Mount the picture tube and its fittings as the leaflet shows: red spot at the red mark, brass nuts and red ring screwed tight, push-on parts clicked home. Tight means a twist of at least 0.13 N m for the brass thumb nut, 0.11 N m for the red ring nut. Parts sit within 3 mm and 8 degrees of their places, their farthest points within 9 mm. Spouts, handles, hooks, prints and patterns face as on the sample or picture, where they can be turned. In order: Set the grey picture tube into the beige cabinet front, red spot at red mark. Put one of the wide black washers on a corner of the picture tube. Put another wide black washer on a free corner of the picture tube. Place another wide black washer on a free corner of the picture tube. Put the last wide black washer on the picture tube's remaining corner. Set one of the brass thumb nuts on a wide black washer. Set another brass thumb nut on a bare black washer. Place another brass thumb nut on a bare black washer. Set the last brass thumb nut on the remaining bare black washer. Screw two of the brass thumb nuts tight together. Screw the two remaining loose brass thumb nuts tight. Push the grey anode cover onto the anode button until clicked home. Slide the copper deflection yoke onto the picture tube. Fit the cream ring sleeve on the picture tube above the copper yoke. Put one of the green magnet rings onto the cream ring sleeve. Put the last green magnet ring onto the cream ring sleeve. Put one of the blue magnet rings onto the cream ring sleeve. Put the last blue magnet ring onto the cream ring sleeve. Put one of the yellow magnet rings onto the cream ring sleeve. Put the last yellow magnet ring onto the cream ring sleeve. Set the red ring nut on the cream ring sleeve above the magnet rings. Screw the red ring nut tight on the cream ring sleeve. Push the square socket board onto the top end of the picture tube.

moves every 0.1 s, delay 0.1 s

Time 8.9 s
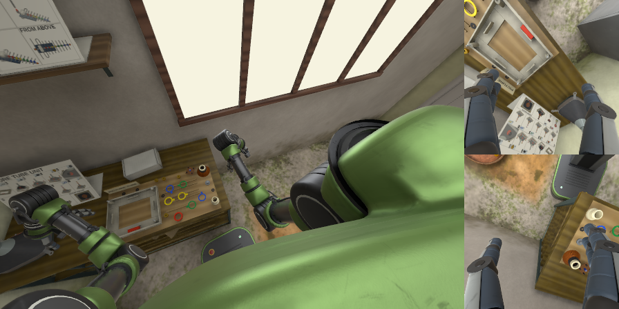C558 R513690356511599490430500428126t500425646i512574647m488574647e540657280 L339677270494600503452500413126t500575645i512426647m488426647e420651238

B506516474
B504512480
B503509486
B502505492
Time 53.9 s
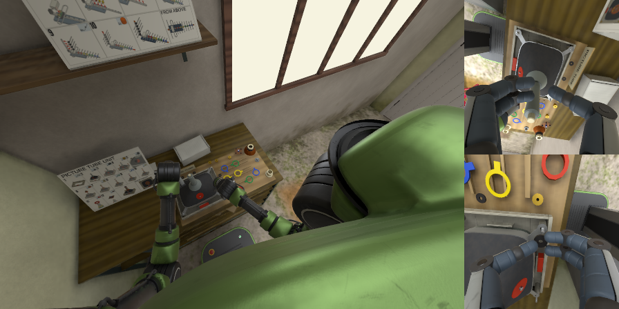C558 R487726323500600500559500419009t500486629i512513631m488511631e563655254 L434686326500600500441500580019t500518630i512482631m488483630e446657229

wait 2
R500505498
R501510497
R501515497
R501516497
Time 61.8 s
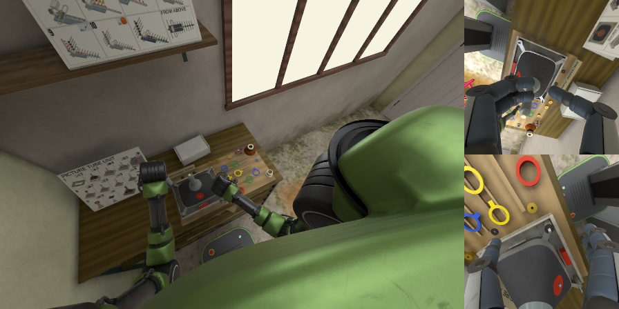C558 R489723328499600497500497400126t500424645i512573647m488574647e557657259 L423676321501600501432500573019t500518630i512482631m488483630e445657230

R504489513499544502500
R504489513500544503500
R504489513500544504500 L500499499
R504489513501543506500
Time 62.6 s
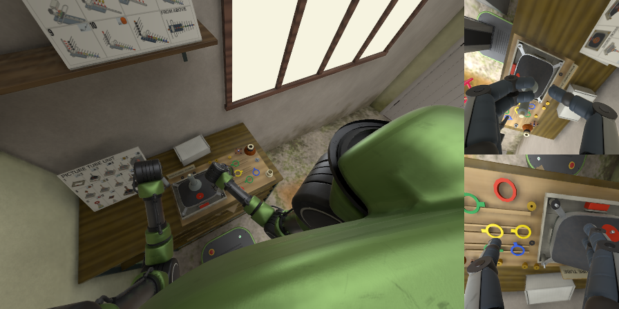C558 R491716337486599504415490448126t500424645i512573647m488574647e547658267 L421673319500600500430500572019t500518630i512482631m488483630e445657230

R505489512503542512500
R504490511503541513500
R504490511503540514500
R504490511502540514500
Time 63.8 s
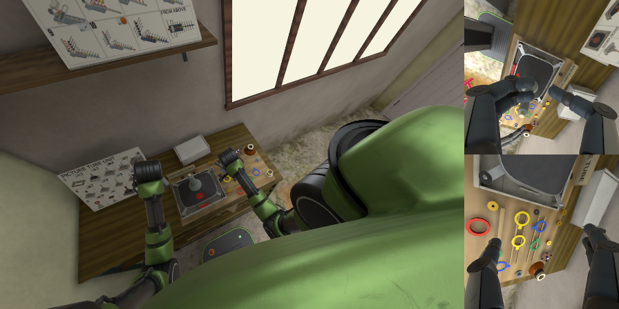C558 R494707349472587539440452564126t500424645i512573647m488574647e547658267 L421673319500600500430500572019t500518630i512482631m488483630e445657231

R503490511495538512500
R503490511494538512500
R503490512493538511500
R503490512492538510500
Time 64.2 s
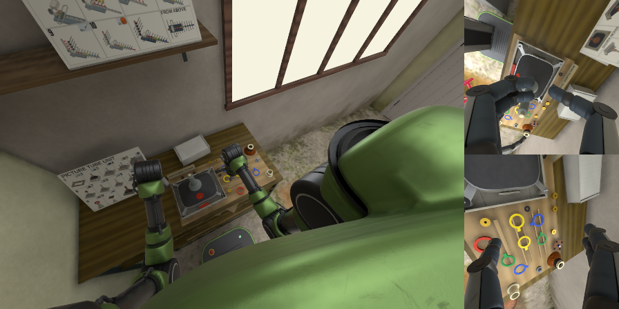C558 R495704353477586545474450582126t500424645i512573647m488574647e546658268 L421673319500600500430500572019t500518630i512482631m488483630e445657231

R503489512492539509500
R502489512491539508500
R502489512490540507500
R502489513490540505500
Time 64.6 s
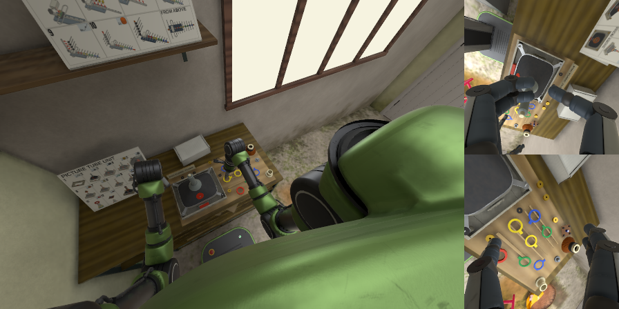C558 R496700358489589545522458588126t500424645i512573647m488574647e544657273 L421673319500600500430500572019t500518630i512482631m488483630e445657230

R502489513490541504500
R502489514490542503500
R502489513489542502500
R502489514487542499500
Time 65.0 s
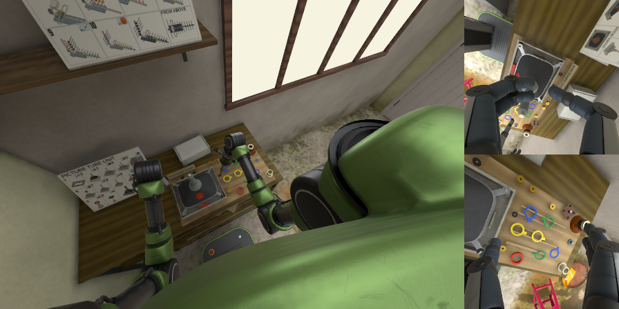C558 R497698361502593537556468576126t500424645i512573647m488574647e542657277 L421673319500600500430500572019t500518630i512482631m488483630e445657230

R502489513486540497500
R501490512486536495500
R501492510488530495500
R501494506492520496500
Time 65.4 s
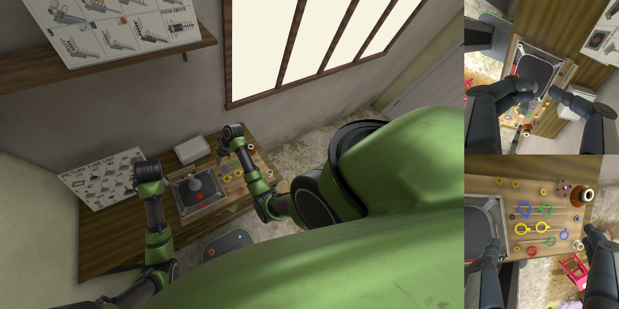C558 R498694366518597516586476545126t500424645i512573647m488574647e537655289 L421673319500600500430500572019t500518630i512482631m488483630e445657230

hold
hold
hold
hold
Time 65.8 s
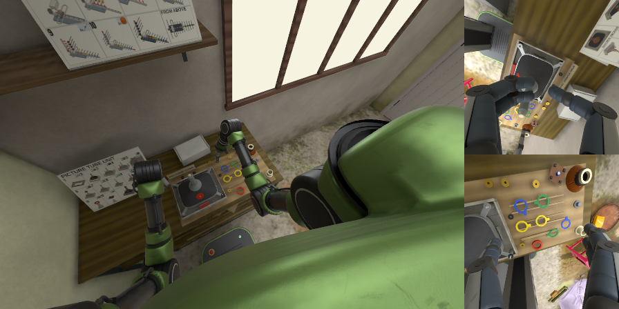C558 R498693367522597508591476535126t500424645i512573647m488574647e536654291 L421673319500600500430500572019t500518630i512482631m488483630e445657230

hold
R500501500 L500501499
R500505500e499505501 L500505499e500506501
R500512499e499512501 L500512499e500512501
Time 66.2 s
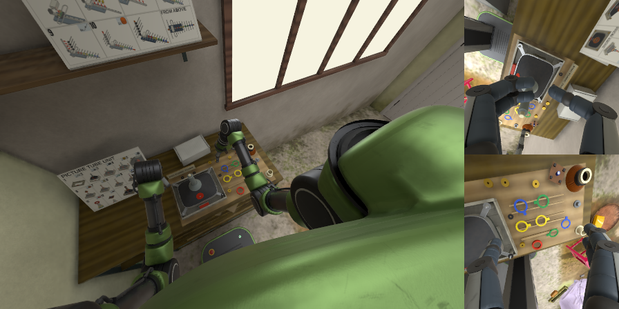C558 R498693367522597509591476535126t500424645i512573647m488574647e536654291 L421673319500600500430500572019t500518630i512482631m488483630e445657230

R501519498e500520501 L500520499e500520501
R501526498e500525500 L500527499e500525500
R500531499e500527500 L501532499e500528499
R500533499e500528501 L501532499e500528499
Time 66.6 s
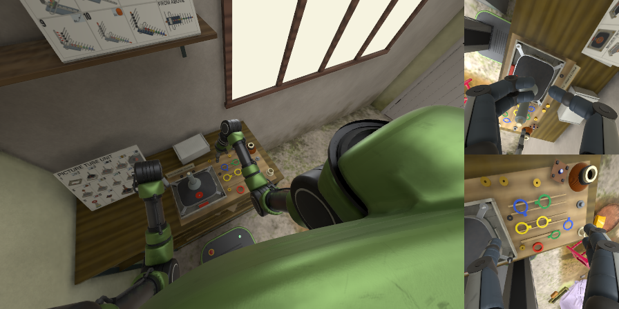C558 R498694367522597509591476535126t500424645i512573647m488574647e536654291 L421674319500600500430500572019t500518630i512482631m488483630e445657230

R500531499e500528501 L501530499e500528499
R500529499e500528501 L500528499e500528500
R500527499e499528501 L500528499e500528501
R500527499e499528501 L500528499e500528501
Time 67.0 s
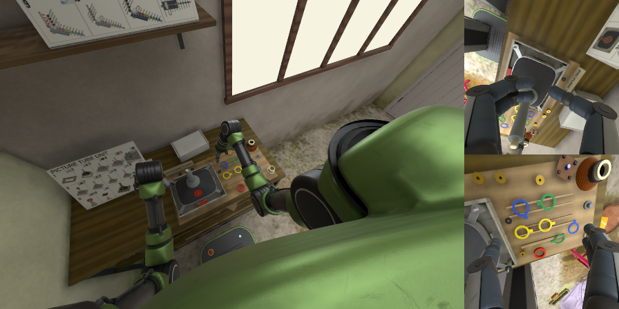C558 R498695367523597508591476535126t500424645i512573647m488574647e536654291 L421675319500600500430500572019t500518630i512482631m488483630e445657229

R500526499e499528501 L500526499e500528501
R500526499e499528501 L500526499e500528501
R501526499e499528502 L500526499e500528502
R501527499e499528501 L500527499e500528501
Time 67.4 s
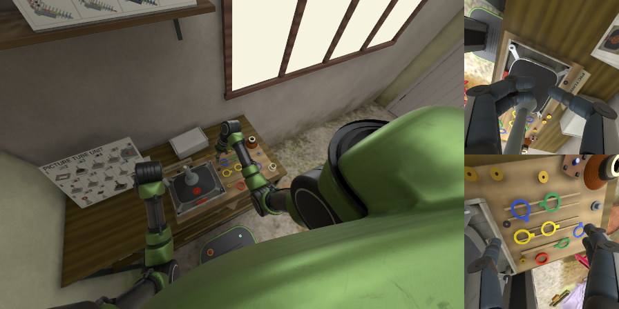C558 R498695367522597509591476535126t500424645i512573647m488574647e536654291 L421675319500600500430500572019t500518630i512482631m488483630e445657229

R501527499e500528501 L500527499e500528501
R500528499e499528501 L501527499e500528501
R500527499e499528501 L501527499e500528501
R500526499e499528502 L501526499e500528502
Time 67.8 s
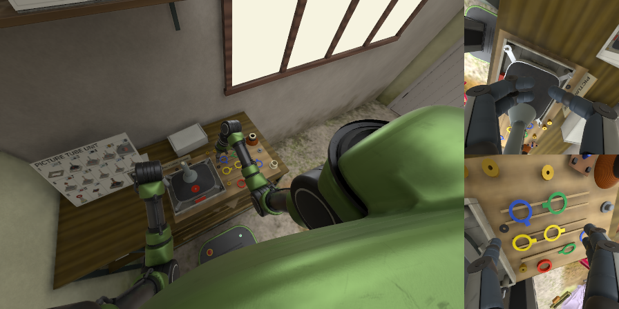C558 R498695367522597509591476535126t500424645i512573647m488574647e536653291 L421675319500600500430500572019t500518630i512482631m488483630e445656230

R500521499e499527503 L500522499e499528504
R500514499e499521502 L500515499e499521504
R500507499
hold
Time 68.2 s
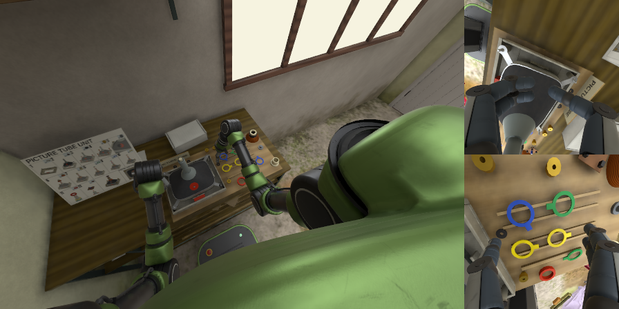C558 R498693367522597509591476535126t500424645i512573647m488574647e536654291 L421673319500600500430500572019t500518630i512482631m488483630e445657230

hold
hold
R501506499
R502512499
R502517499
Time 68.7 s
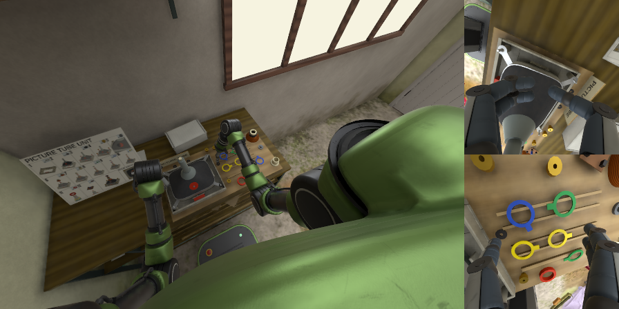C558 R498694367522597509591476535126t500424645i512573647m488574647e536654291 L421673319500600500430500572019t500518630i512482631m488483630e445657230

R502518499
R501515499
R501511499
hold
